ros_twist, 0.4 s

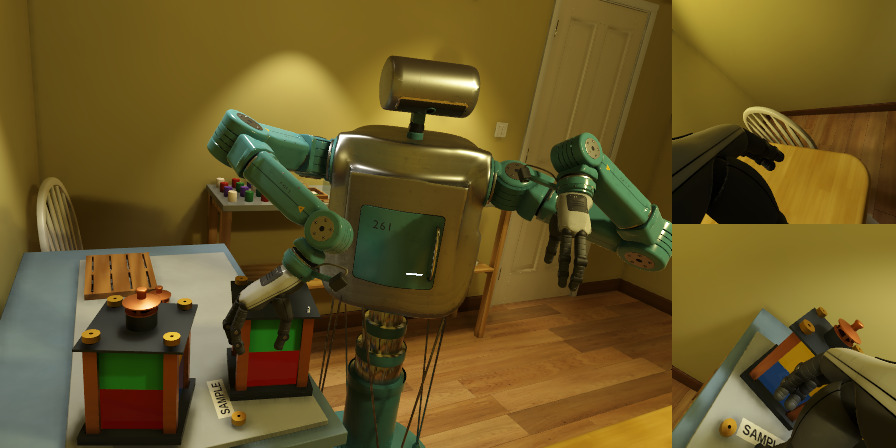R 549 -206 943, 0 1 -100, 39 -92 -1, 49, tips 15 15 125, 24 78 126, 7 79 125. L 379 285 1100, 0 0 -100, -100 0 0, 96, tips 15 12 123, 21 -106 124, 4 -106 125. Base. Camera 1240 -11 1384, -95 -12 -29, -16 98 11

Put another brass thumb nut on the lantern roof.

right_twist: {linear: {x: 0.049, y: -0.045, z: -0.194}, angular: {x: -0.02, y: 0.01, z: -0.90}}
right_gripper: {position: 0.048}
right_thumb: {thumb_x: 0.000, thumb_y: 0.000, thumb_z: 0.000}
right_index: {index_x: 0.000, index_y: 0.000, index_z: 0.000}
right_middle: {middle_x: 0.000, middle_y: 0.000, middle_z: 0.000}
left_twist: {linear: {x: 0.000, y: 0.000, z: 0.000}, angular: {x: 0.00, y: 0.00, z: 0.00}}
left_gripper: {position: 0.096}
left_thumb: {thumb_x: 0.000, thumb_y: 0.000, thumb_z: 0.000}
left_index: {index_x: 0.000, index_y: 0.000, index_z: 0.000}
left_middle: {middle_x: 0.000, middle_y: 0.000, middle_z: 0.000}
cmd_vel: {linear: {x: 0.000, y: 0.000}, angular: {z: 0.000}}
